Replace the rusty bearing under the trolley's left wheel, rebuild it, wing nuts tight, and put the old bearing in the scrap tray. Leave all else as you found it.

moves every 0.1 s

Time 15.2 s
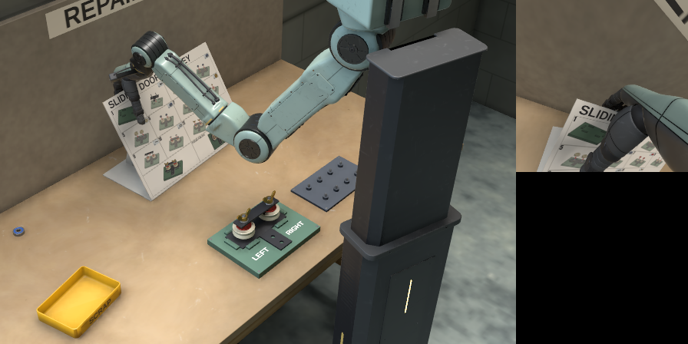C538 R419790694500600500450500587115t519487648i527625649m505626650r484626645e504776638

hold
R500496500
R500491500
R500480500
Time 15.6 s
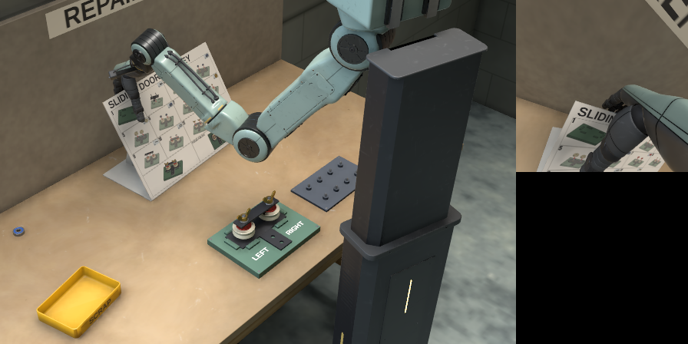C538 R419787694500600500450500587115t519487648i527625649m505626650r484626645e504776639

R500469500
R500463500
R500462500
R500469500
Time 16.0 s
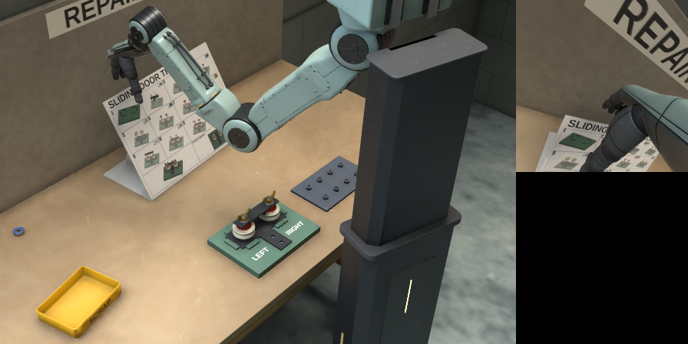C538 R419772694500600500450500587115t519487648i527625649m505626650r484626645e498771641

R500478500
R500488500
hold
hold
hold
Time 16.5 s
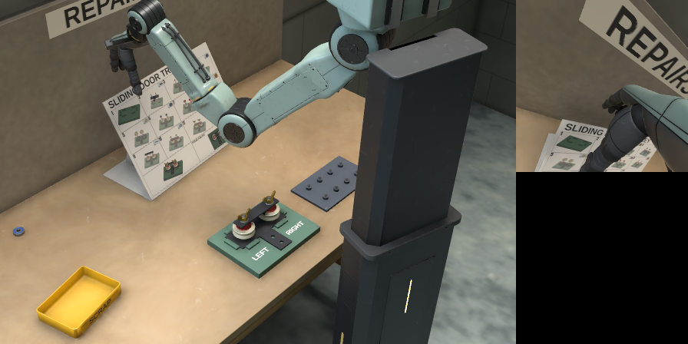C538 R419767694500600500450500587115t519487648i527625649m505626650r484626645e495768643

B497500498
B491500494
B482500488
B472500481
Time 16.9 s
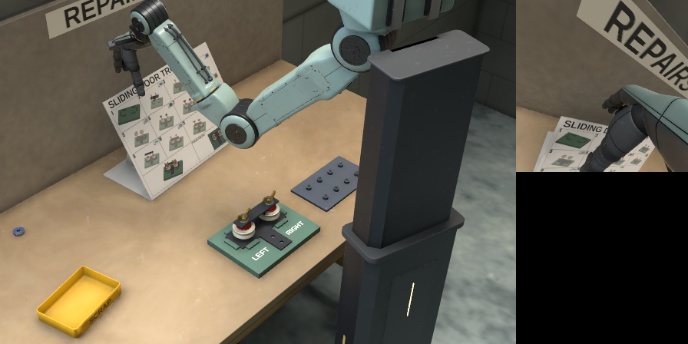C538 R422768694500600500452500588115t519487648i527625649m505626650r484626645e498768641

B463501475
R503498498 B456501470
B450501468
B445502464
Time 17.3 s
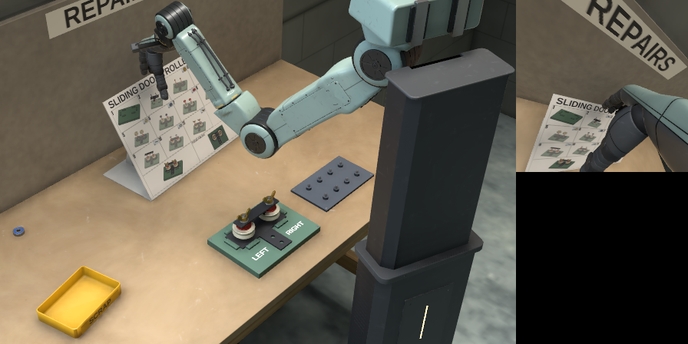C538 R437767690500600500458500591115t519487648i527625649m505626650r484626645e510768630

R500499500 B442502461
B441502462
B440502461
B441502461
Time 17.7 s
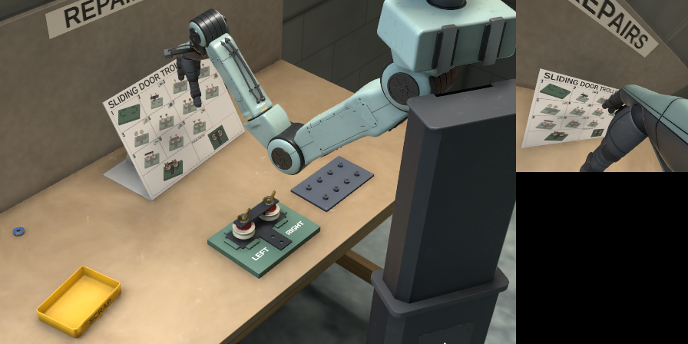C538 R461767682500600500469500595115t519487648i527625649m505626650r484626645e527768614

B444502464
B448502466
B454502470
B461501475
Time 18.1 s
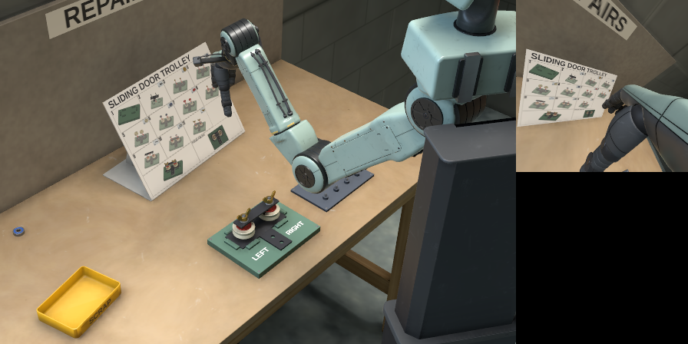C538 R482767672500600500480500598115t519487648i527625649m505626650r484626645e539768597

R499501501 B468501481
B477501486
R499501501 B487500492
B495500498
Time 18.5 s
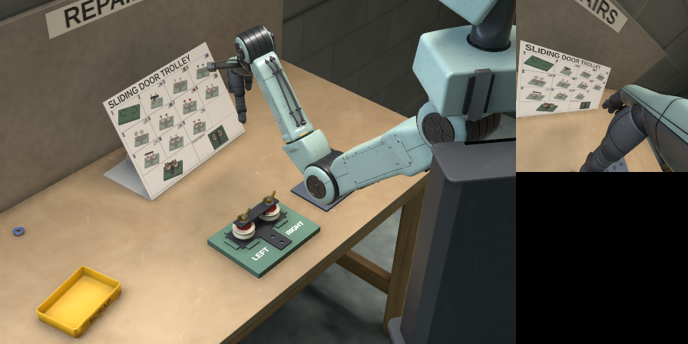C538 R492767664500600500486500599115t519487648i527625649m505626650r484626645e544768589

hold
hold
R500500500
hold
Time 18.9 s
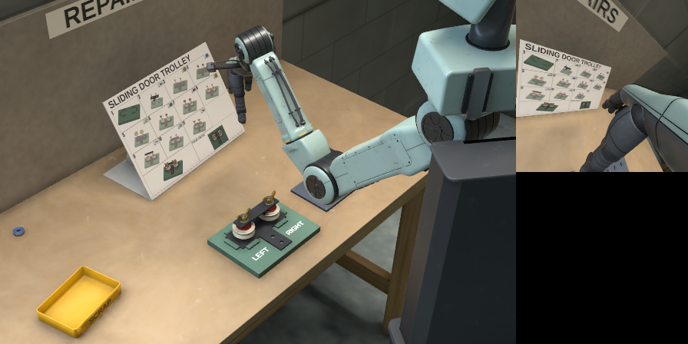C538 R492768665500600500486500599115t519487648i527625649m505626650r484626645e544768589

hold
hold
hold
hold
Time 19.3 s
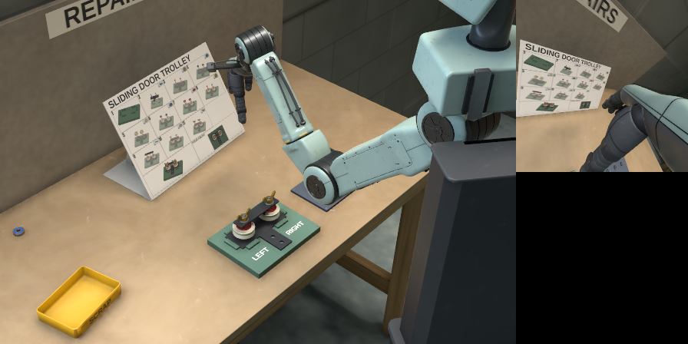C538 R492767665500600500486500599115t519487648i527625649m505626650r484626645e544768589

Ri498500500m500489500r500496501
Ri496500500m500459491r499473499
Ri494500499m501435465r501432476
Ri494500499m503443447r503430446
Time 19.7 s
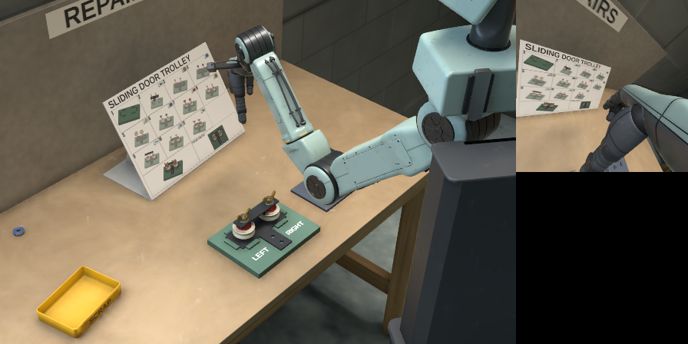C538 R492767665500600500486500599097t519487648i523625649m506582639r483592643e544768589

Rm501470456r504456439
Rm500494477r502489459
Rm501499490
Rm501499494r500500495
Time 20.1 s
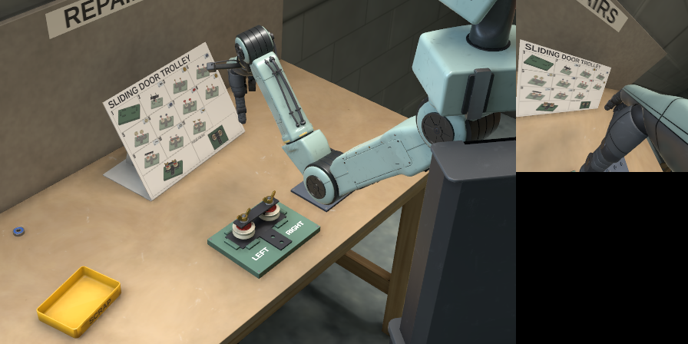C538 R492767665500600500486500599083t520487648i519625648m507554593r487549581e544768589

hold
hold
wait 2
Ri500498501
R502504498500497500500t500504501i500490502
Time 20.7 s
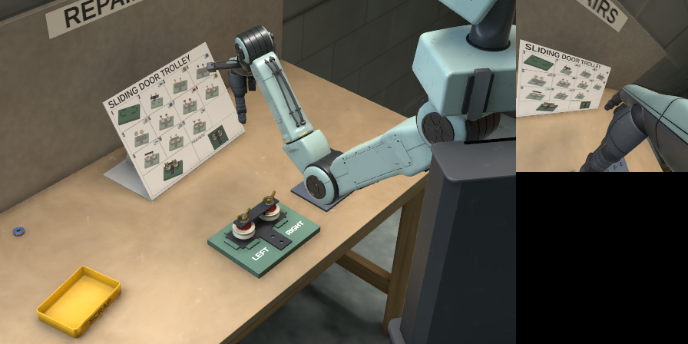C538 R492767665500600500486500599082t520487647i519625648m508552590r487548580e544768589

R504508495500494500500t500507501i500486502
R505511493500491500500t500510501i500486501
R506513492500489500500t500510500i500489500
R506514492500489500500t500510500i500490500
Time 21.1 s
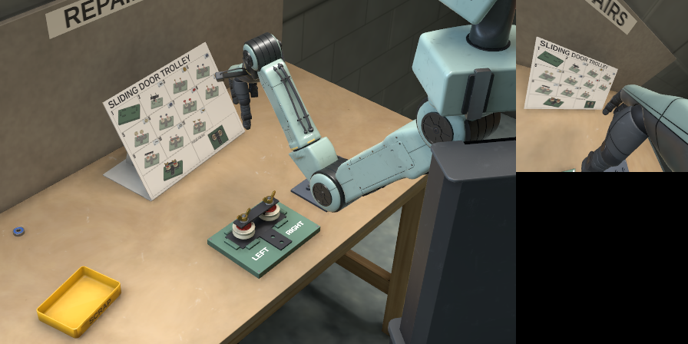C538 R494772662500600500473500596063t520498649i519608650m508552590r487548580e549772586

R506514492500489500500t500510500i500490500
R506514492500489500500t500511500i500489500
R506514492499489501500t500511500i500489500
R507514492499489501500t500511500i500489500
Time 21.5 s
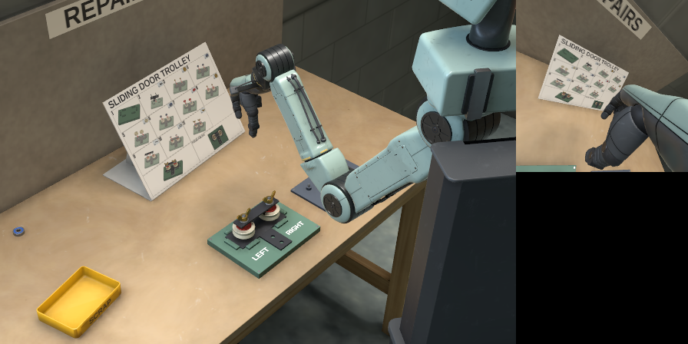C538 R497778658500600500457500590043t520511649i519594650m508552590r487548580e555777583

R507513493500489500500t499511500i500490500
R506514492500489500500t500511500i501489500
R506514492500489500500t500510500i501489500
R506514492500489500500t500510500i500493500
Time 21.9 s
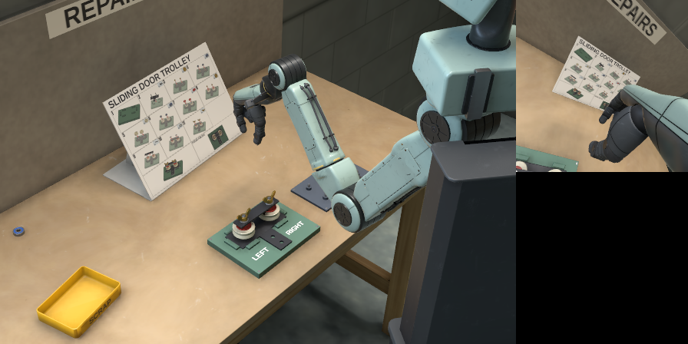C538 R499784655500600500444500583026t519522649i520583650m508552589r487548580e560781579

R506514492499489500500t500510500i500495500
R506514492499489500500t500503500
R506514492500489500500t501506499i502491498m500500499r500500499
R506514492500489501500t500501500i500499500m499500500r500501500
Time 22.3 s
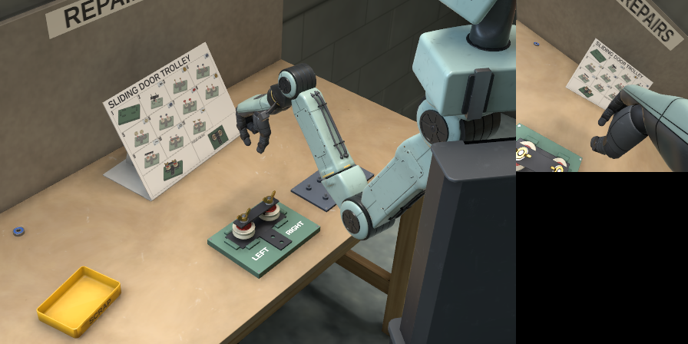C538 R502790652500600500429500571012t519532649i521575650m508552589r487548579e565784576

R507514492500489501500t500504500
R506514493500489500500t500504499i500499499
R506514493500489500500t500503500i500502500
R506514492499490500500r500499500
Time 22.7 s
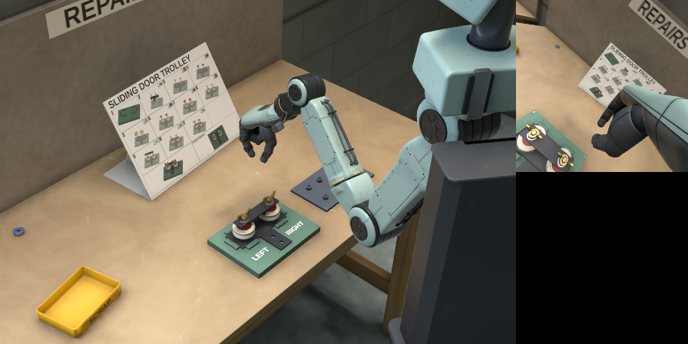C538 R505797648500600501418500558007t520536648i521572649m507552589r487549580e570786573

R506514492499489500500
R507514492500489500500
R507514492500489500500
R506514492500489500500
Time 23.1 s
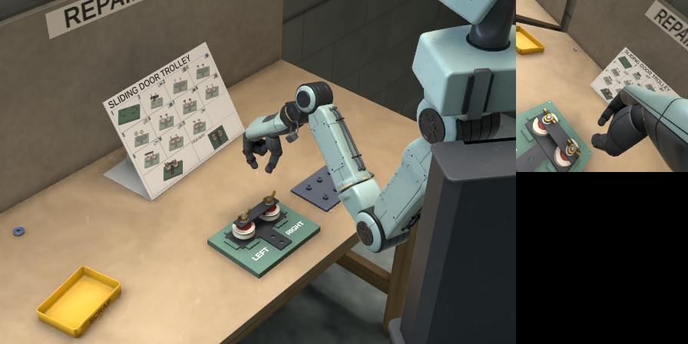C538 R507803644500600500410500543008t520536649i521575650m507552589r487548579e573788570

R506514492500489500500
R506513492500489500500
R506514492499489500500
R506515492499489500500
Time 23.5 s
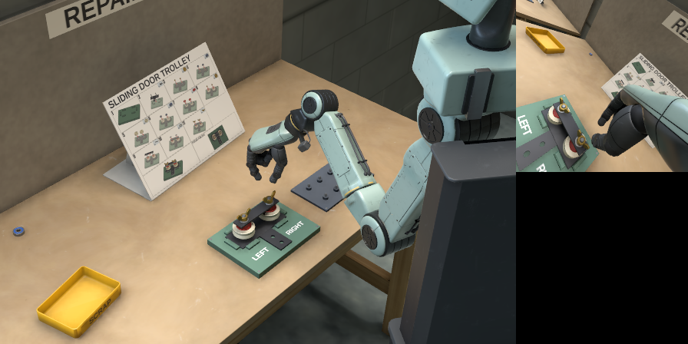C538 R509808641500600501404500529008t520536649i521575650m507552589r487548579e576789568

R506515493500489500500
R505515494500492500500
R503512496500495500500
R502507498500497500500
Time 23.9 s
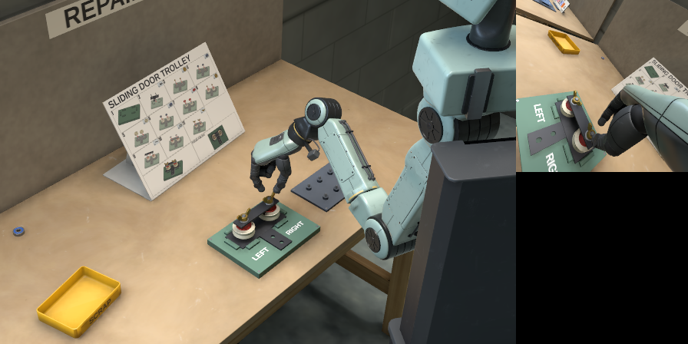C538 R512815638500600500401500516008t520536649i521575650m507552589r487548579e577790567

hold
hold
hold
R500505500
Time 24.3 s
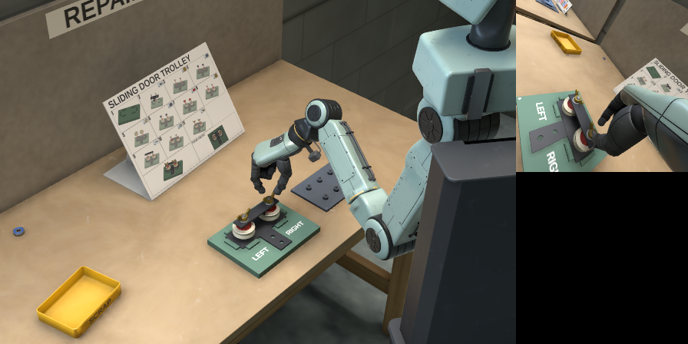C538 R512816638500600500401500514008t520536649i521575650m507552589r487548579e577790567

R500510500
R500512499
R500510500500499500500
R500506500501493500500
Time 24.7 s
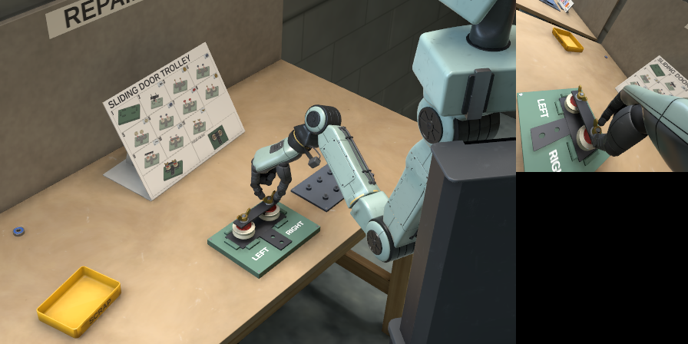C538 R512820638500600500401500513008t520536649i521575650m507552589r487548579e578790565

R499501500502487500500
R500500499502484500500
R500500500502484500500
R500500500503484500500
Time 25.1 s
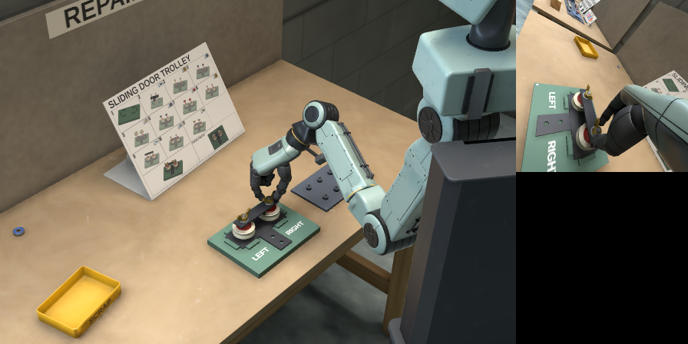C538 R512821638499600503400500491008t520536649i521575650m507552589r487548579e577789569

R500500499503483500500
R500500500502483500500
R500499501502483501500
R500500501502484501500
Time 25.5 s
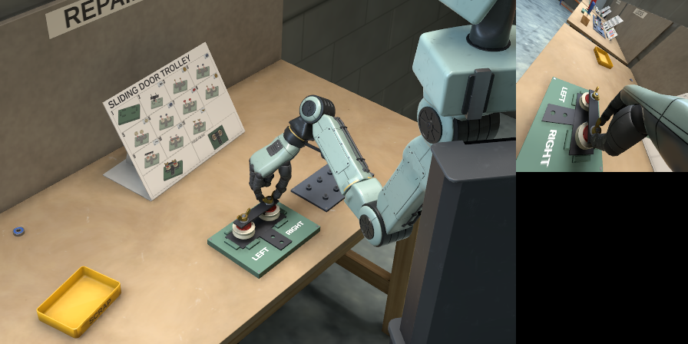C538 R512821638497600508407500463010t523536649i521577650m507552589r487548579e575787574

R500500501502484501500t497501500
R500500500502483501500t495501500i500499500
R500500499502483501500t493501499
R501500498502483501500t490501499i500497499
